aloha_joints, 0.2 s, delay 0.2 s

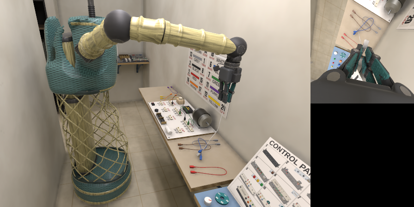R joints 130 56 39 78 114 80 -104, 798 -596 1215, 0 1 -100, 91 41 0, 11. Torso joints 795. Base. Camera 442 -1426 1589, 3 89 -45, 100 -2 3
[2.266, 0.986, 0.683, 1.356, 1.997, 1.392, -1.823, 0.10, 0.795, 0.000, 0.000, 0.000]

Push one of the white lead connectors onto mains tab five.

[2.360, 0.933, 0.578, 1.334, 2.082, 1.397, -1.022, 0.08, 0.794, 0.000, 0.000, 0.000]
